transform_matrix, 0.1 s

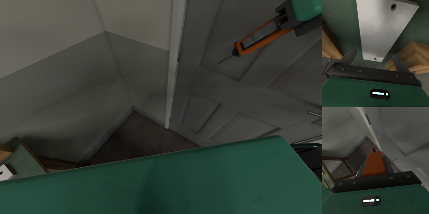R 410 -329 454, 50 24 -83, 28 -95 -11, 42. L 195 764 43, 39 -31 -86, 62 78 0, 108. Base. Head -9 55. Camera 122 -10 601, 56 -9 -82, -15 -99 0
right matrix: 0.821 0.276 0.499 0.410 0.174 -0.954 0.242 -0.329 0.543 -0.112 -0.832 0.454; gripper: 0.042
left matrix: -0.677 0.622 0.395 0.195 0.536 0.783 -0.314 0.764 -0.505 -0.001 -0.863 0.043; gripper: 0.108
base: 0.000 0.000 0.000
head: -0.155 0.967

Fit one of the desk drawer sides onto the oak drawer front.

right matrix: 0.822 0.276 0.499 0.410 0.174 -0.955 0.241 -0.329 0.543 -0.112 -0.832 0.455; gripper: 0.032
left matrix: -0.679 0.618 0.396 0.199 0.533 0.786 -0.313 0.762 -0.504 -0.002 -0.864 0.023
